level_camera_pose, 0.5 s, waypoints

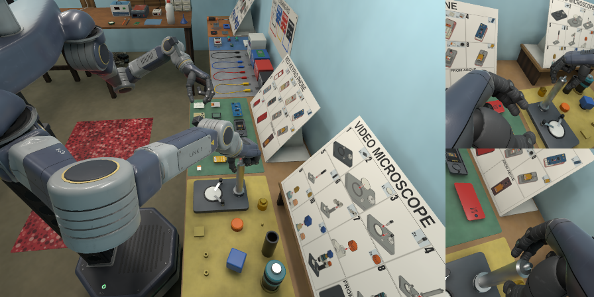R 58 574 498, 0 100 -1, 74 1 68, 32, tips 16 23 124, 24 70 125, 6 70 125, -10 41 66, -21 39 60. L -82 491 735, -5 57 -82, -100 0 6, 30, tips 15 -24 124, 24 -69 126, 6 -69 125, -10 -40 66, -22 -39 60. Base. Camera 739, 0 71 71, 100 -1 0
R515644375500600499574501568032t500500500i500500500m500500500r500500500l500500500 L479623434495557418400500506030t500500500i500500500m500500500r500500500l500500500 B500500500

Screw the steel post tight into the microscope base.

R515643375500600500512500599032t500500501i500501500
